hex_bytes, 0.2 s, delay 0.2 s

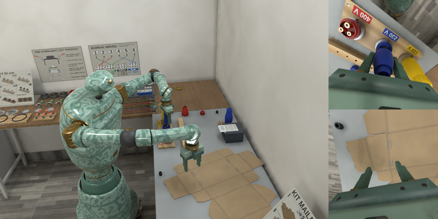R 83 935 1046, 0 100 0, 88 0 48, 66. L -39 943 1509, 0 100 0, -39 0 92, 51. Base. Camera 1045, -3 49 87, 100 6 0

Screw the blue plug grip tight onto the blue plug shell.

80080080080080080066081B7F88458008008009FF800800800
